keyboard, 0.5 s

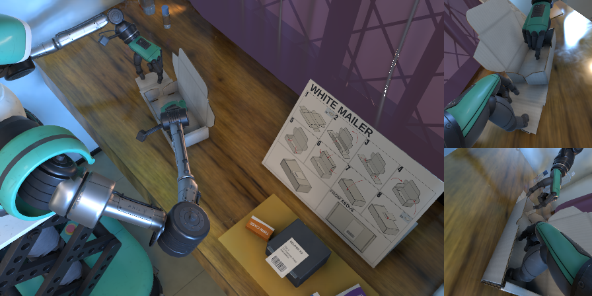R -137 1168 844, 21 97 11, -40 -2 92, 44, tips 10 6 124, 14 86 125, 6 44 73, -10 40 65, -21 40 58. L -234 1160 1037, 4 97 -24, -91 14 39, 30, tips 16 -16 123, 15 -78 125, 7 -44 73, -10 -40 65, -21 -39 59. Base. Camera 1185, 0 84 55, 100 0 0

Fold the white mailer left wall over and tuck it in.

R> x2 L> a9 f4 w22 i5 e17 l8 z2 thumb 0 0 -14 index 0 -2 -12 middle -1 0 1 ring 0 0 2 little 0 0 2
